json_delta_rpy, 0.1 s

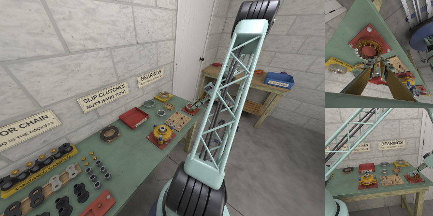R 330 -652 80, 45 46 -76, -71 70 0, 13. Base. Camera 36 144 670, 51 -60 -61, -76 -65 0

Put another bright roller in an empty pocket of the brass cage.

{"arm": {"position": {"x": -0.4, "y": 0.5, "z": -3.3}, "grip": 0.05}}
